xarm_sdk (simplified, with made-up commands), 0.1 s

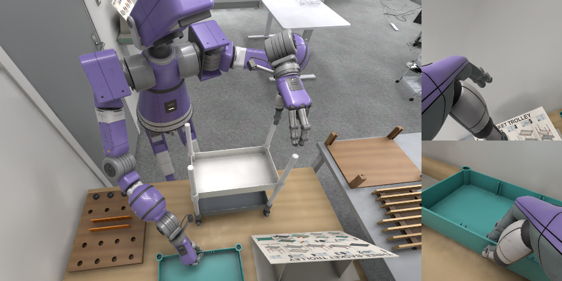R 537 -111 13, 3 42 -91, 98 -21 -6, 0, tips 16 39 124, 21 52 126, 5 50 124, -13 48 122. L 481 199 576, 33 -9 -94, -91 24 -34, 96, tips 15 12 123, 23 -106 124, 6 -106 125, -10 -40 66. Base. Camera 722 -150 989, -57 28 -77, 45 89 0
right.set_servo_cartesian([537.1, -111.2, 13.2, -176.1, -24.7, 76.5])
right.set_gripper_position(0)
right.move_thumb(16.2, 38.9, 124.0)
right.move_index(21.4, 51.5, 126.0)
right.move_middle(5.3, 50.3, 123.6)
right.move_ring(-12.5, 47.7, 121.9)
left.set_servo_cartesian([480.9, 199.0, 576.0, -159.9, -0.2, -105.0])
left.set_gripper_position(850)
left.move_thumb(15.0, 11.8, 123.1)
left.move_index(23.4, -105.6, 124.3)
left.move_middle(6.3, -106.2, 125.1)
left.move_ring(-9.8, -40.1, 65.7)
base.move(0.0, 0.0, 0.0)

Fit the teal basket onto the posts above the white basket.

right.set_servo_cartesian([537.0, -111.2, 54.1, -176.0, -24.7, 76.5])
right.move_thumb(21.5, 78.1, 100.5)
right.move_index(17.7, 22.2, 110.1)
right.move_middle(4.3, 42.2, 118.6)
right.move_ring(-11.0, 41.5, 118.4)
left.set_servo_cartesian([480.6, 198.9, 576.2, -159.9, -0.2, -105.0])
left.move_thumb(15.0, 12.1, 123.1)
left.move_index(23.4, -105.6, 124.5)
left.move_middle(6.3, -106.4, 125.1)
left.move_ring(-9.9, -40.1, 65.6)
base.move(-0.1, 0.0, 0.0)
